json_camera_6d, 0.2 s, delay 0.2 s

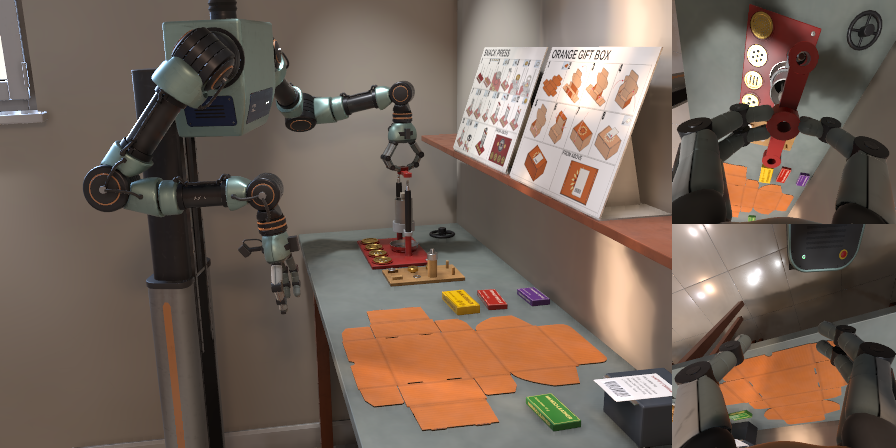R -103 158 1473, 18 96 23, 13 -26 96, 74, tips 0 -46 145, 12 45 147, -12 45 147. L 204 -163 2119, 3 97 25, 94 -11 32, 24, tips 0 22 129, 12 -18 131, -12 -20 131. Base. Camera 645, -4 -97 -25
{"right": {"position": [-0.103, 0.158, 1.473], "rotation": [-0.976, 0.139, 0.167, 0.127, -0.255, 0.958], "gripper": 0.074, "thumb": [0.000, -0.046, 0.145], "index": [0.012, 0.045, 0.147], "middle": [-0.012, 0.045, 0.147]}, "left": {"position": [0.204, -0.163, 2.119], "rotation": [-0.337, -0.225, 0.914, 0.941, -0.112, 0.320], "gripper": 0.024, "thumb": [0.000, 0.022, 0.129], "index": [0.012, -0.018, 0.131], "middle": [-0.012, -0.020, 0.131]}, "base": [0.000, 0.000, 0.000]}

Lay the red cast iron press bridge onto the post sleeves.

{"right": {"position": [-0.103, 0.158, 1.473], "rotation": [-0.976, 0.140, 0.167, 0.127, -0.256, 0.958], "gripper": 0.074, "thumb": [0.000, -0.046, 0.145], "index": [0.012, 0.045, 0.147], "middle": [-0.012, 0.045, 0.147]}, "left": {"position": [0.202, -0.161, 2.119], "rotation": [-0.329, -0.225, 0.917, 0.944, -0.109, 0.312], "gripper": 0.010, "thumb": [0.000, 0.010, 0.124], "index": [0.012, -0.009, 0.126], "middle": [-0.012, -0.009, 0.126]}, "base": [0.000, 0.000, 0.000]}
